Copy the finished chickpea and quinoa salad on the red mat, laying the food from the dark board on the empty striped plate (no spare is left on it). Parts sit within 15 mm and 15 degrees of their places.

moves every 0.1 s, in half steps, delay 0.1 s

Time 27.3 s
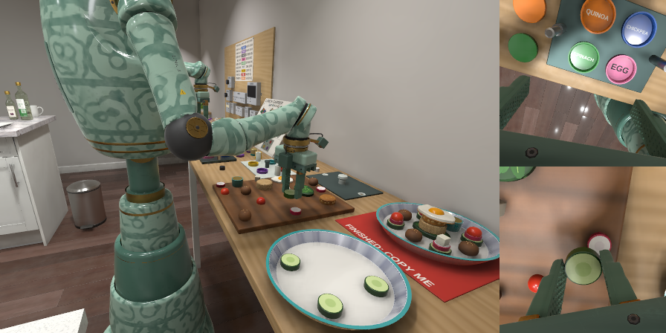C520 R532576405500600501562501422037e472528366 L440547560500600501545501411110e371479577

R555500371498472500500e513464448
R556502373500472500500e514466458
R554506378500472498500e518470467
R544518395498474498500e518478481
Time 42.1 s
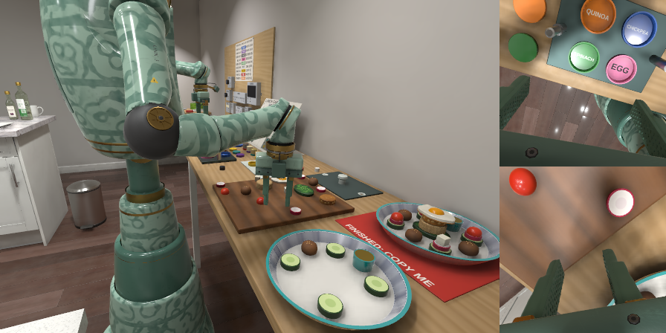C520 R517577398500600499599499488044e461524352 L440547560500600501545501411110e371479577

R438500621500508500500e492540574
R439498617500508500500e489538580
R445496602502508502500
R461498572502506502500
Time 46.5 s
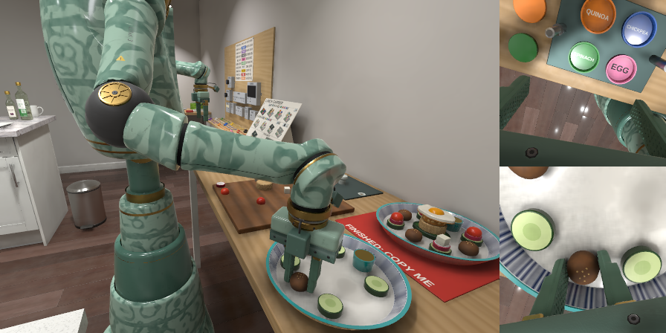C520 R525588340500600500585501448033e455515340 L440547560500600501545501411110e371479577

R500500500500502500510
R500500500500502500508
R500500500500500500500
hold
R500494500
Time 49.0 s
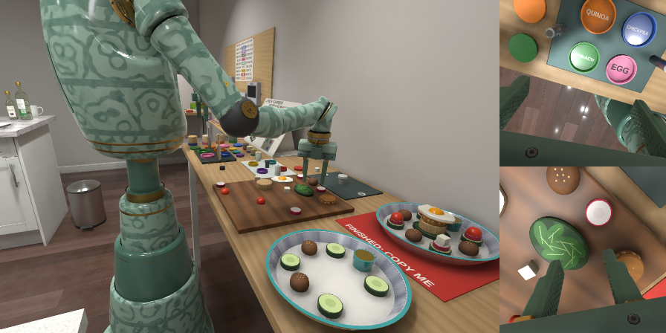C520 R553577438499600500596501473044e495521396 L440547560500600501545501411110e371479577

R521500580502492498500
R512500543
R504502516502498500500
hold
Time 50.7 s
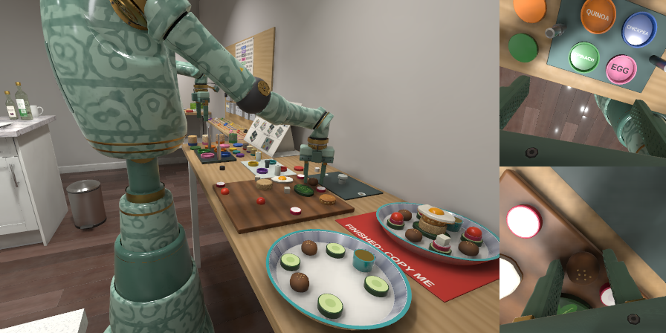C520 R558586456500600500598500480044e501511416 L440547560500600501545501411110e371479577

hold
hold
hold
R499486494
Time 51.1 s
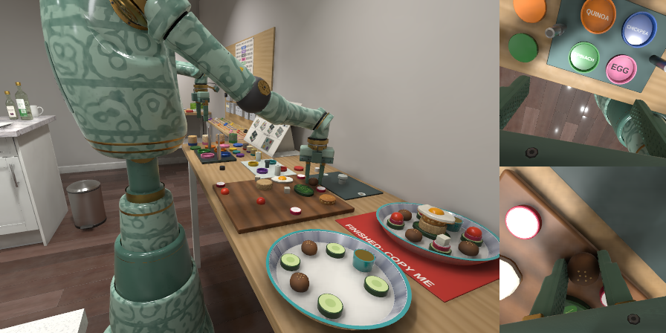C520 R558587456500600500598500480033e501510417 L440547560500600501545501411110e371479577

R498464486
R498454458500498500500
R495462418
R493476386500496500500
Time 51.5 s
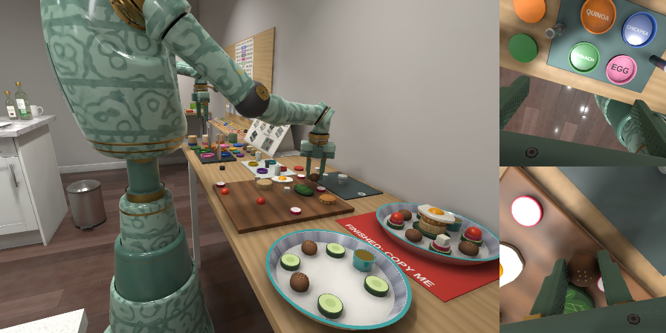C520 R558581453501600500598499480033e500514410 L440547560500600501545501411110e371479577

R493490370500496502500
R492498366500494502500
R492500364
R492500366500496502500
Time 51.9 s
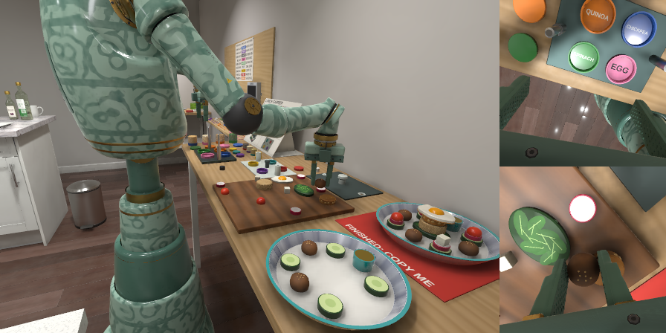C520 R556578427501600500599499484033e495520388 L440547560500600501545501411110e371479577

R492500366500494502500
R492500364498494500500
R490500364498496500500
R490500368500496500500
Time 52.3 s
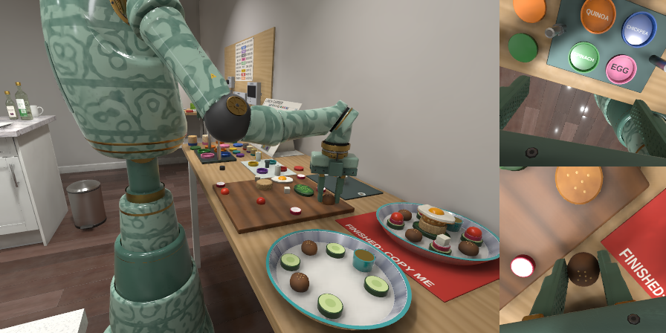C520 R555578399501600500599499487033e489519367 L440547560500600501545501411110e371479577

R492500366500496500500
R492500366500496500500
R490500368498494502500e475474449
R490500368
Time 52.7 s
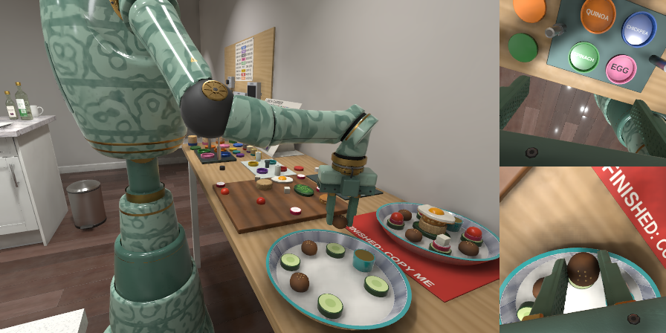C520 R553578371501600500600499491033e483513351 L440547560500600501545501411110e371479577

R492500366500496500500
R493506372500496500500
R492518380498494500500
R494530408
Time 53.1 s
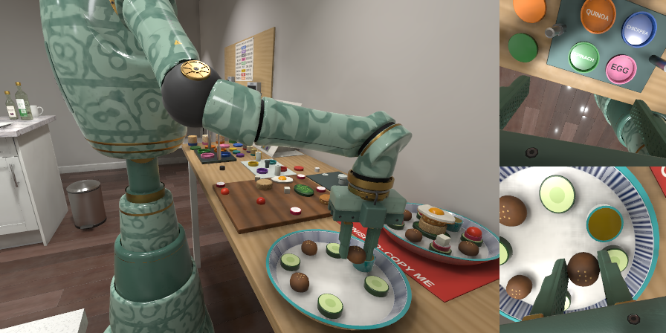C520 R551578343500600501600500494033e480507343 L440547560500600501545501411110e371479577

R496538440498498498500
R498538472498498498500
R499530492
R500518502
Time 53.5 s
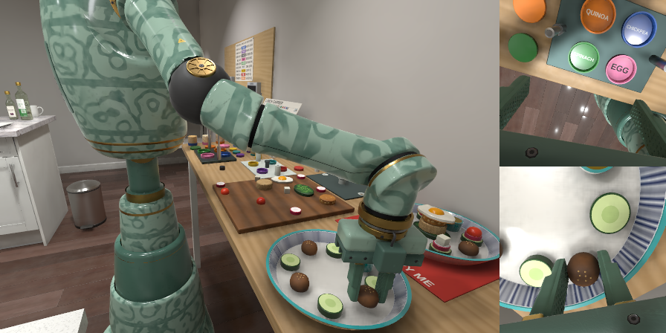C520 R550585329500600500600500496033e483507345 L440547560500600501545501411110e371479577

R500508502
hold
hold
R500500500500500500508
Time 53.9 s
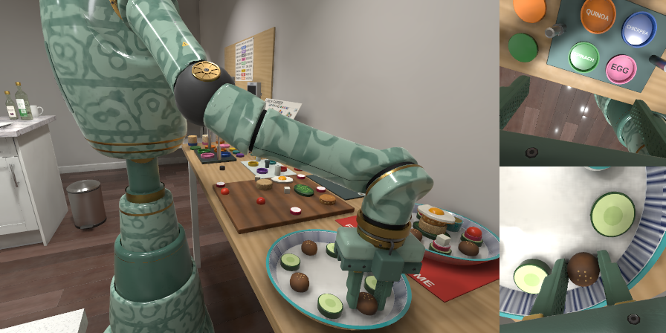C520 R550588329500600500600500497033e484508346 L440547560500600501545501411110e371479577

hold
hold
hold
R498494500
R498472500
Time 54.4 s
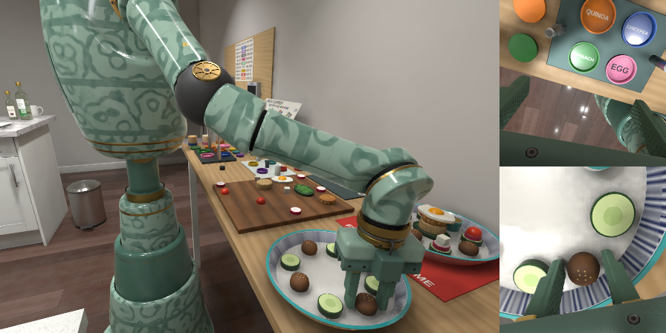C520 R550588329500600500600500497041e484508347 L440547560500600501545501411110e371479577

R500450502502500500500
R496448517502502502500
R491458540502504502500
R482476579500506500500
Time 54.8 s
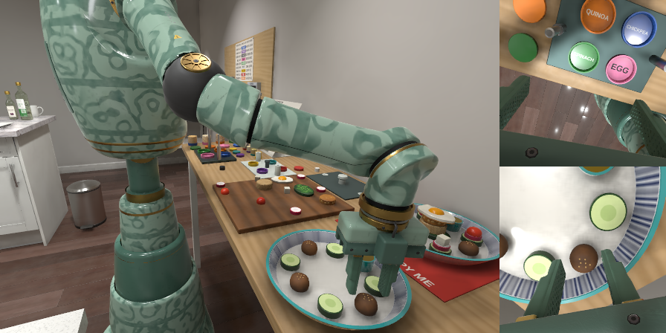C520 R550580330500600500600500496041e480505342 L440547560500600501545501411110e371479577

R475490612500508500500e469518498
R469498631502508502500e477526509
R472500635502508502500e488528518
R472502635502508502500e497528525
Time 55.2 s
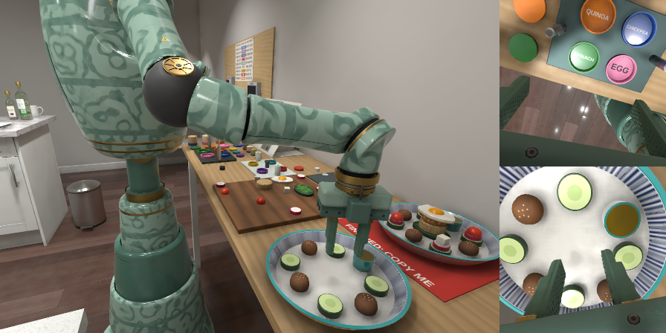C520 R545576351501600500600499491041e474508341 L440547560500600501545501411110e371479577

R472500635502508502500e504530532
R472500637502508502500e510532541
R472500635500508500500e515536548
R475498627500508500500e515534552
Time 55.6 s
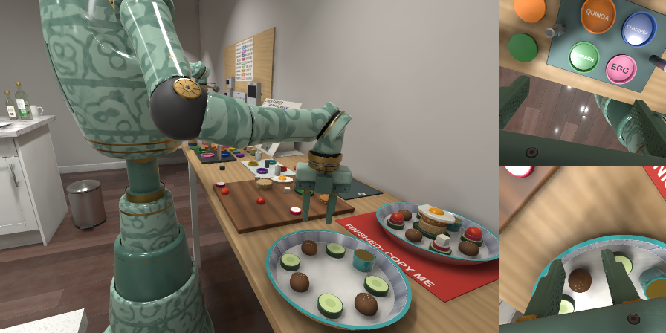C520 R540577379500600500599500485041e475514347 L440547560500600501545501411110e371479577

R477498612502508500500e515532552
R484498579e510522541
R490500544502502500500
R494500517500502502500
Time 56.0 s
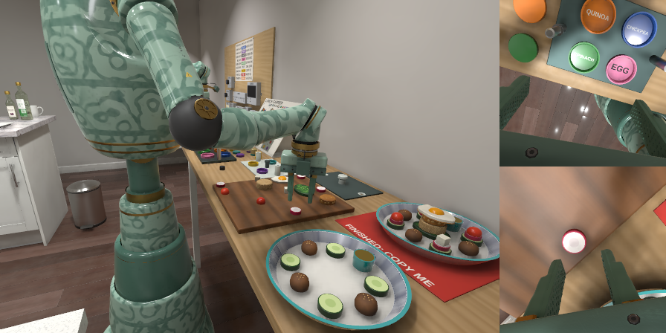C520 R535577402501600500598499480041e478521357 L440547560500600501545501411110e371479577

hold
hold
R500500500
R500502500
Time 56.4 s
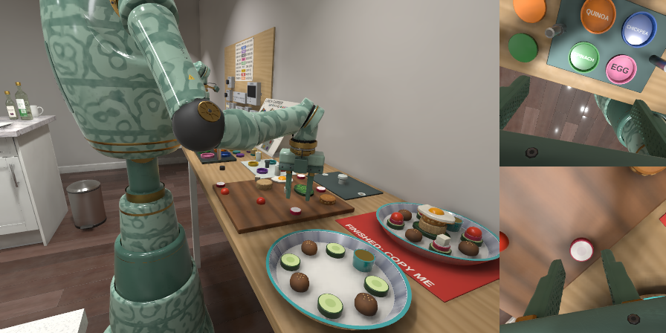C520 R534577404500600500598500479041e478521359 L440547560500600501545501411110e371479577

R498520500
R498538502
R498542502
R498534502
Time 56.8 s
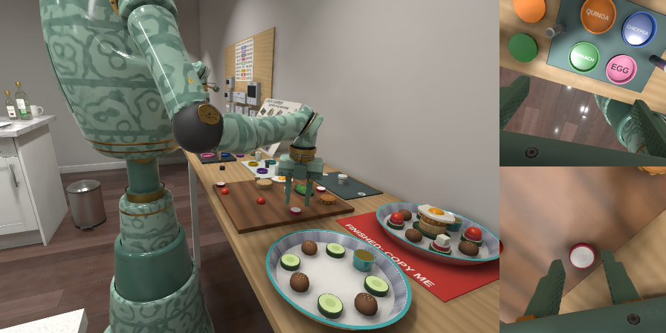C520 R534582405499600500598501479041e477522360 L440547560500600501545501411110e371479577

R498524500
R500514500
R500508500
R500502500500500498485
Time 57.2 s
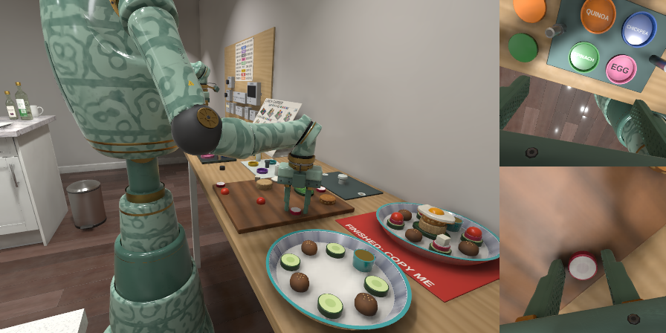C520 R534587405500600500598500479041e477524362 L440547560500600501545501411110e371479577

hold
hold
hold
R500496498
R503474492
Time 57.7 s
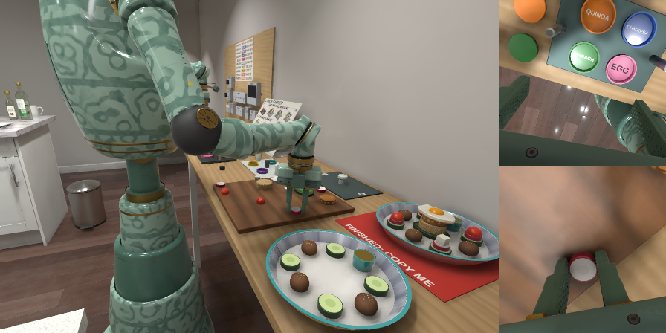C520 R534587405500600500598500479029e476524362 L440547560500600501545501411110e371479577

R509450479500502500500
R524448440500506500500
R538460404500508502500e506466453
R546478381500508502500e502466455
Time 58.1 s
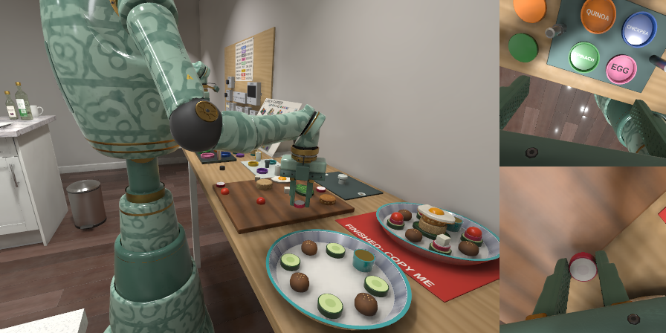C520 R537579399501600500597499477029e478520356 L440547560500600501545501411110e371479577

R549492372500508500500e503468463
R551498370500510500500e508470471
R549500372498510500500e516474482
R551500372498510498500e523476491
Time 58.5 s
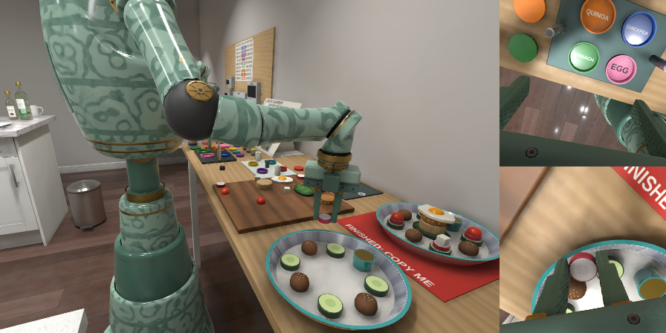C520 R547576374500600501596501471029e479513349 L440547560500600501545501411110e371479577

R552500376498508498500
R545510387498508498500
R540522404498508498500
R522532440
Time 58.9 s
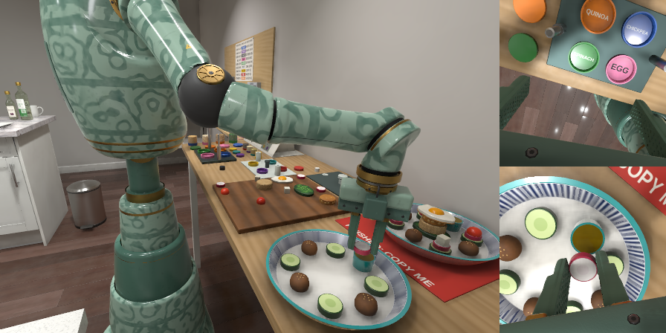C520 R557577348499600501594501465029e486508349 L440547560500600501545501411110e371479577

R510536472
R503532492
R502524500
R500514502
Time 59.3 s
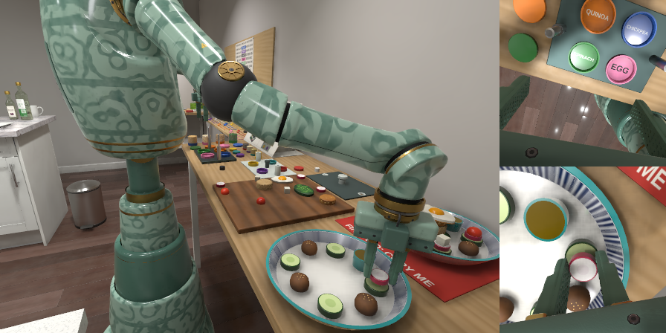C520 R560584339500600501593500463029e492507354 L440547560500600501545501411110e371479577

hold
hold
hold
R500500500500502500510
R500500500500502500508
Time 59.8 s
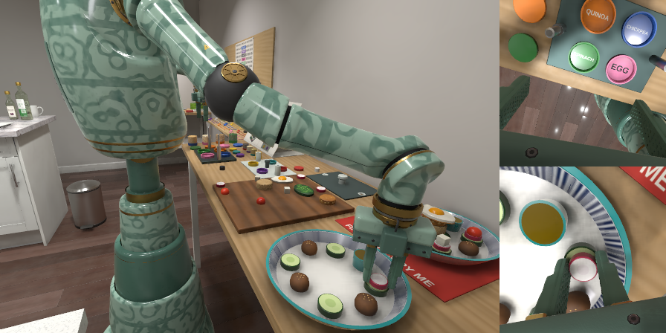C520 R560586339500600500593500463029e493507355 L440547560500600501545501411110e371479577

R500500500500500500500
hold
R500486502
R499464504
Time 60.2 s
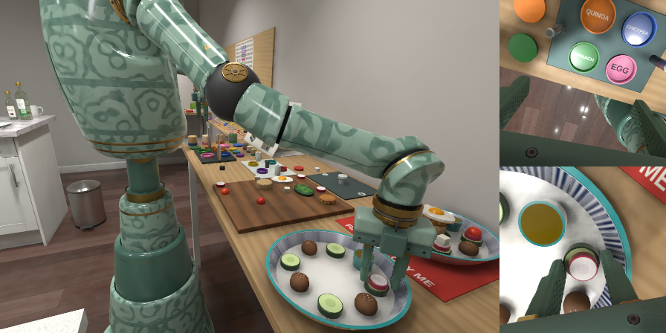C520 R560586340500600500593500463039e493507355 L440547560500600501545501411110e371479577

R498452527498504500500
R499460567500508500500
R500474607500512500500
R502490631500514502500
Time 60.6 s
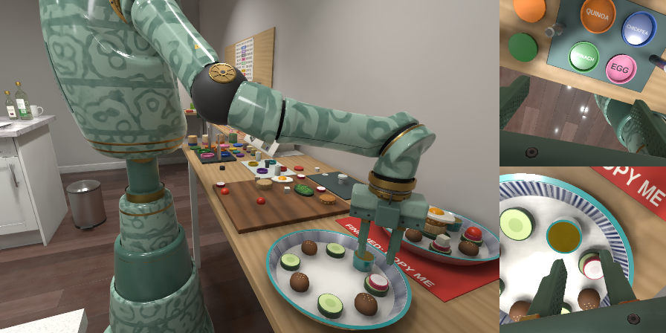C520 R560577349501600500591499459037e489508351 L440547560500600501545501411110e371479577

R501498643500514502503
R501498645502512500500
R501498645502512500500
R501500645502512500500
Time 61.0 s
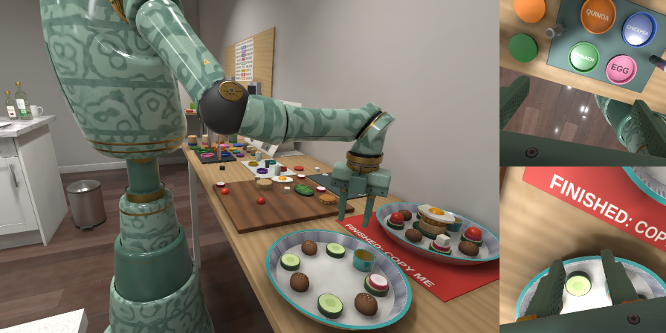C520 R561576378501600499587499451040e490514359 L440547560500600501545501411110e371479577

R501498645500514500500
R502498647500514500500
R502498647500512500500
R501498641500512500500
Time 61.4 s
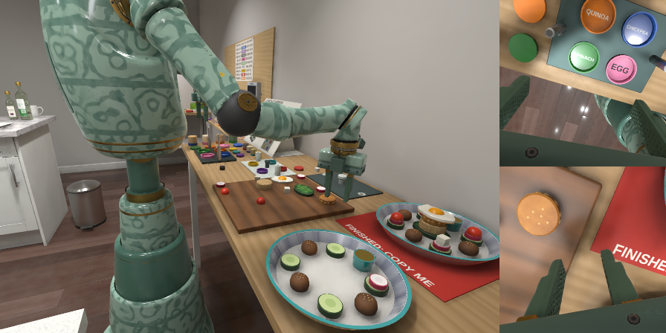C520 R561577409500600499581499442040e495518376 L440547560500600501545501411110e371479577

R500498637502512500500
R500498631502512500500
R500498603500512500500
R501498564
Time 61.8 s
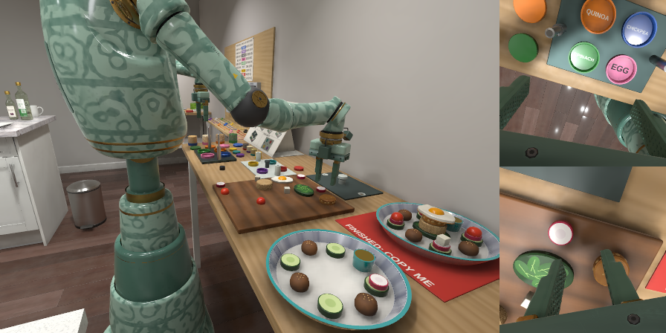C520 R561577437500600500576500435040e499516397 L440547560500600501545501411110e371479577

R500498528500504498500
R499498508
R498500500502500500500
hold
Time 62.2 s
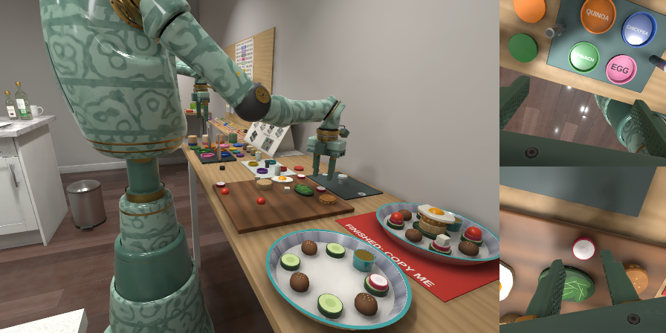C520 R562576443500600499574499433040e501514405 L440547560500600501545501411110e371479577

hold
R502520498
R504540497
R504546499
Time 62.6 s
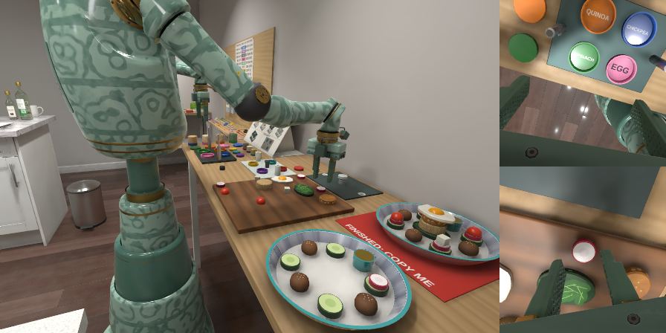C520 R562579443500600500574500433040e501514405 L440547560500600501545501411110e371479577

R502538500
R500524500
R500514498
R500506500
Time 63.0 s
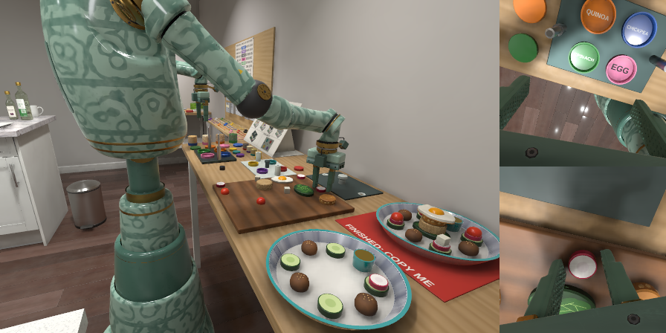C520 R562586443500600500574500433040e502513408 L440547560500600501545501411110e371479577

R500502500502498500486
hold
R498500498500500500500
R498500500
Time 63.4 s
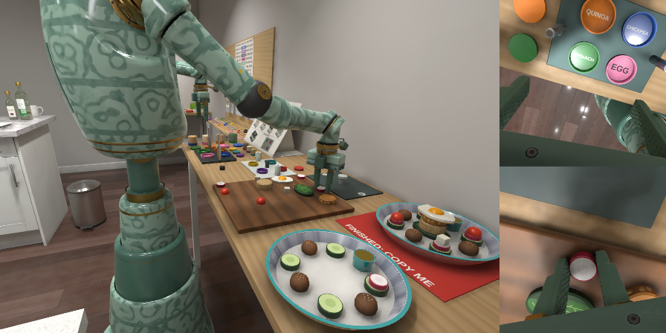C520 R562587443500600501575500433029e502513408 L440547560500600501545501411110e371479577

R500496500
R500476498
R498456488
R491456451
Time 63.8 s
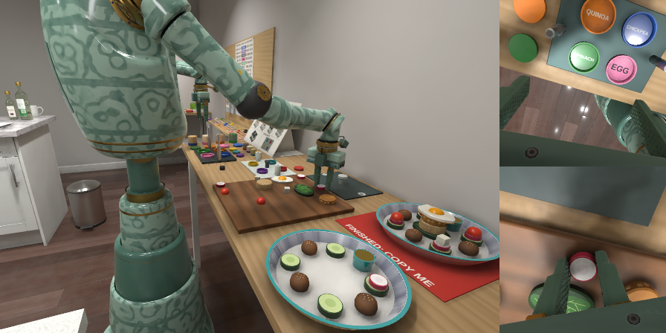C520 R562584443500600500575500433029e501513407 L440547560500600501545501411110e371479577

R486468413
R482484381
R480494365
R477500360
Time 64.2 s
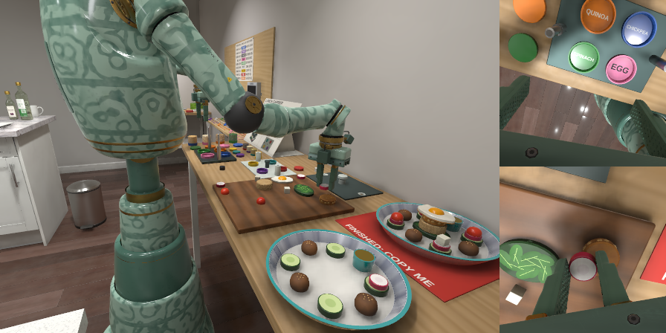C520 R559578424501600500575500433029e496519391 L440547560500600501545501411110e371479577

R477500358
R477500356
R479500358500502502500e460490411
R479500360
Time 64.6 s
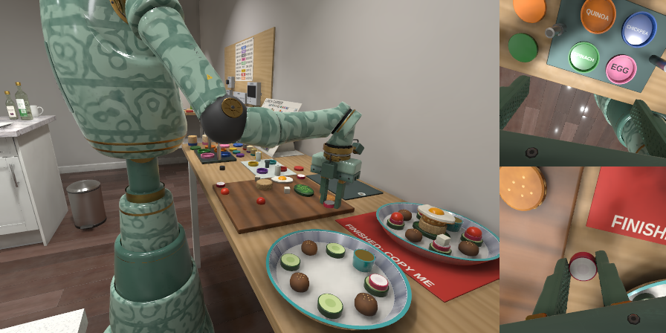C520 R554578395501600500575500433029e488520369 L440547560500600501545501411110e371479577

R478502366
R483508389
R487514417
R492524455
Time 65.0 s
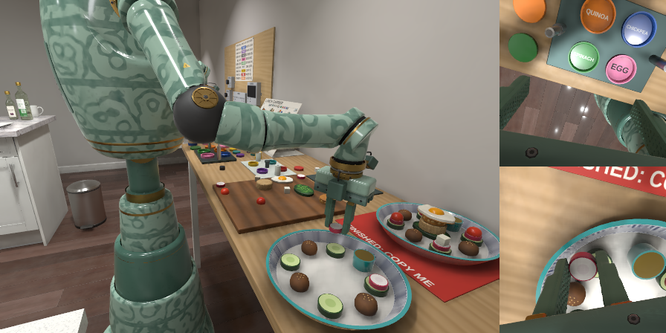C520 R550579369500600501574501433029e481516353 L440547560500600501545501411110e371479577

R497530480
R497528496
R500520500
hold
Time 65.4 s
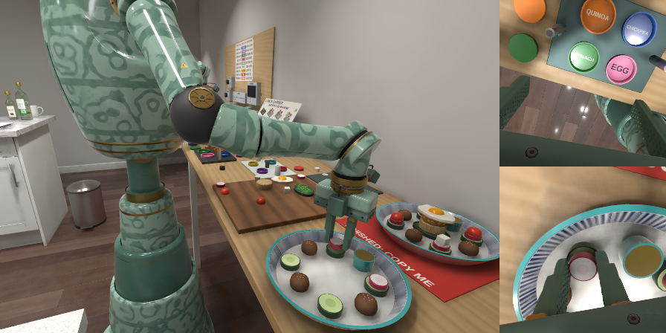C520 R550585365500600500574500433029e479516352 L440547560500600501545501411110e371479577

hold
hold
R500500500
R498500500500500500510
R498500500500500500508
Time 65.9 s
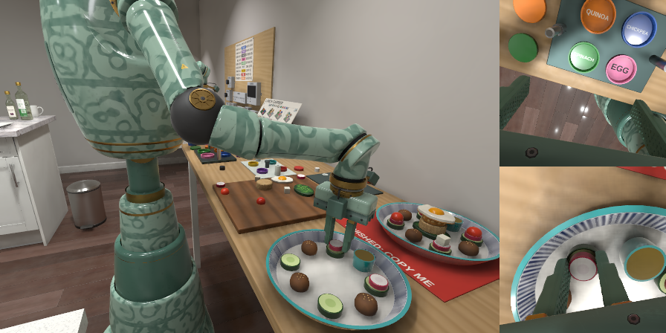C520 R550586365500600500574500433029e479517353 L440547560500600501545501411110e371479577

hold
hold
R500496500
R500474500
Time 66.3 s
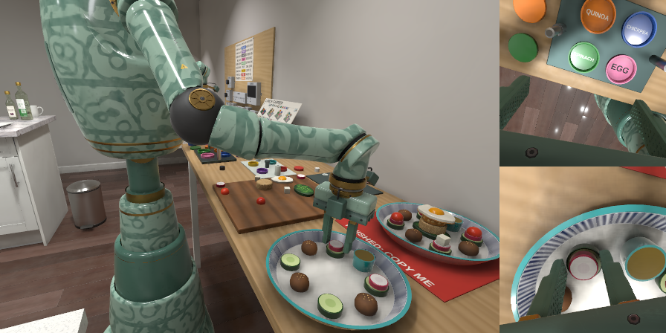C520 R550586365500600500574500433037e479517353 L440547560500600501545501411110e371479577

R497454504
R479454521
R458468546e472504486
R433482574e461516493
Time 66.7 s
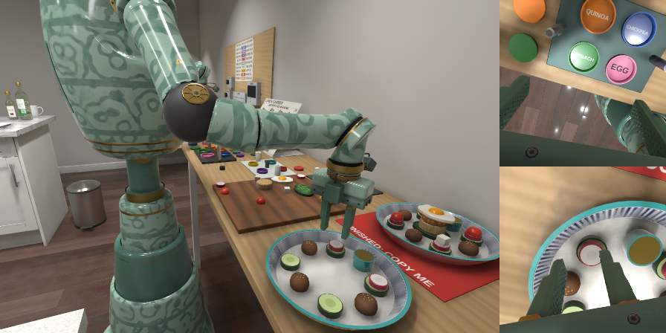C520 R547578368500600500574500433037e478515349 L440547560500600501545501411110e371479577

R416492594500500500503e457520498
R407500605e458522504
R407500605500500502504e465524513
R407500605e470528520
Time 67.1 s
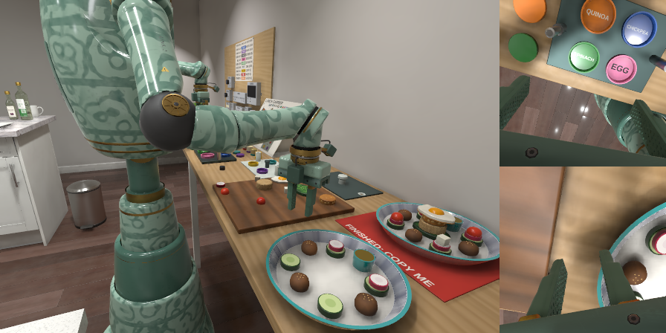C520 R530576388501600499574499433037e469518349 L440547560500600501545501411110e371479577

R405500606e473532528
R405500606e473534538
R407500605e474536548
R407498605e473538556
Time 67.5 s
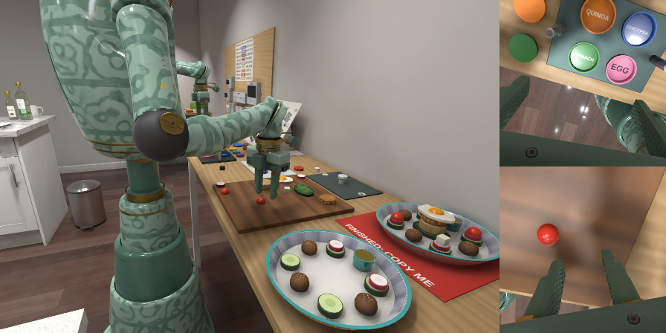C520 R511576409501600499574499433041e463525354 L440547560500600501545501411110e371479577

R405498606e470540565
R409498605e467538571
R409498605e462534580
R414498596e460528578
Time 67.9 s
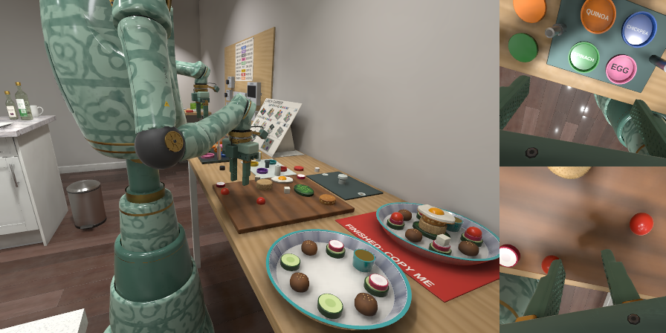C520 R491576432500600499574499433041e457533368 L440547560500600501545501411110e371479577

R423498585e461522572
R447498560
R472498532
R489500512
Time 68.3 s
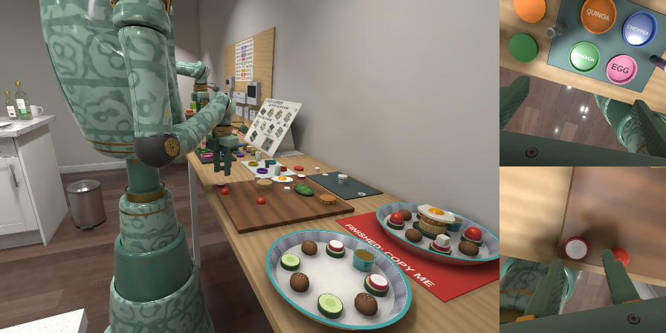C520 R478576447500600499574499433041e449538383 L440547560500600501545501411110e371479577

hold
R498500500
hold
R500504500
R500522500502498500500
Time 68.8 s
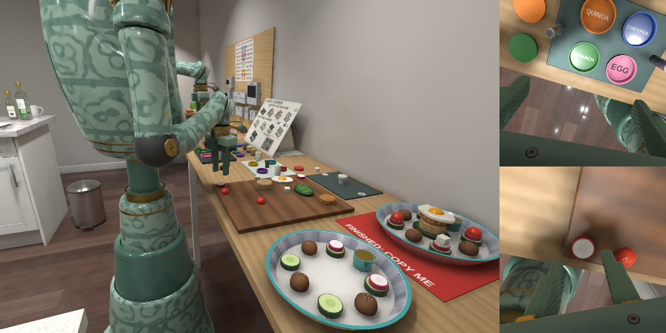C520 R477576448500600499574500433041e448538384 L440547560500600501545501411110e371479577

R502540500
R502544500
R500538500
R498526500
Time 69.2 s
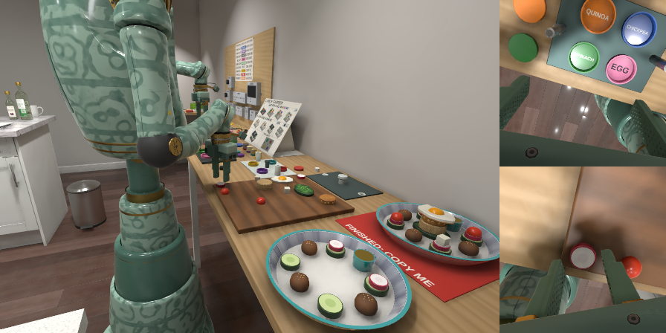C520 R477583448500600500575500434041e451537381 L440547560500600501545501411110e371479577

R500516498
hold
R500502500502500500485
hold
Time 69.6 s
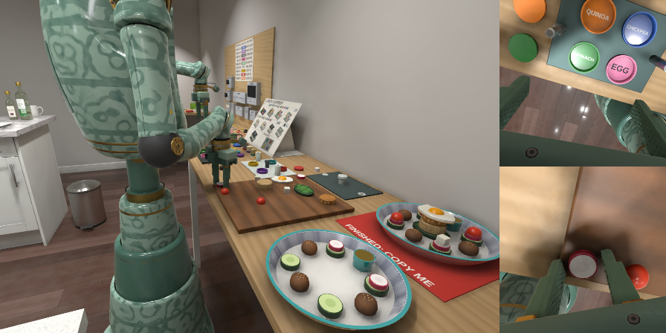C520 R477587448500600500575500434041e452537380 L440547560500600501545501411110e371479577

hold
hold
R500496498
R503472492500502500500
